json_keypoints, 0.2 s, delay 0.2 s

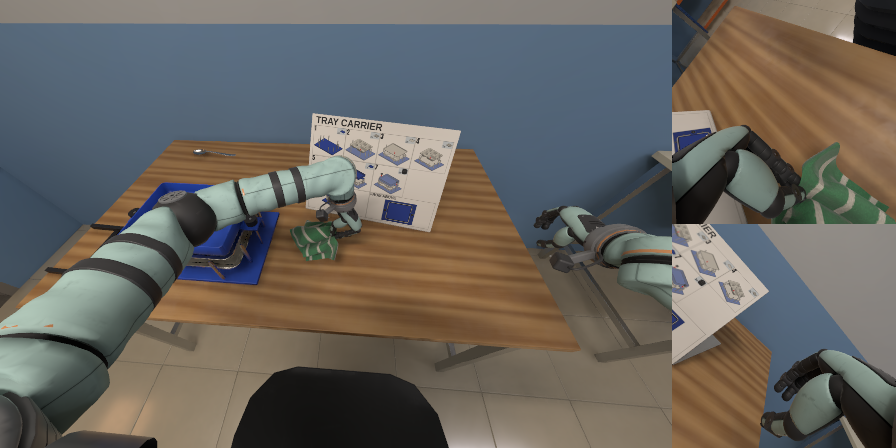R 436 -391 211, 34 -7 -94, 92 -18 34, 24, tips 13 21 105, 18 58 105, 3 58 105. L 499 27 78, 3 47 -88, 5 88 47, 0, tips 13 -23 104, 17 -34 102, 5 -35 103. Base. Head 4 44. Camera 139 4 582, 62 5 -78, 7 -100 -1
{"right": {"points": [395.9, -382.8, 323.5, 415.9, -386.8, 203.1, 456.8, -394.9, 218.4], "thumb": [12.6, 20.9, 104.5], "index": [17.8, 57.8, 105.2], "middle": [3.3, 57.7, 105.3]}, "left": {"points": [496.0, -29.2, 184.1, 499.5, 35.8, 82.7, 498.6, 18.1, 73.4], "thumb": [12.9, -22.6, 103.7], "index": [16.9, -34.1, 102.5], "middle": [5.1, -34.5, 103.0]}, "base": [0.0, 0.0, 0.000], "head": [0.070, 0.769]}

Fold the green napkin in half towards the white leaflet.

{"right": {"points": [395.9, -382.8, 323.4, 416.0, -386.8, 203.1, 456.8, -394.9, 218.3], "thumb": [12.6, 21.1, 104.3], "index": [17.8, 58.4, 105.5], "middle": [3.2, 57.9, 105.4]}, "left": {"points": [493.8, -69.8, 151.4, 497.0, -8.5, 47.8, 496.0, -26.5, 39.1], "thumb": [14.8, -40.8, 98.1], "index": [15.2, -24.7, 97.3], "middle": [3.8, -31.2, 100.9]}, "head": [0.068, 0.769]}
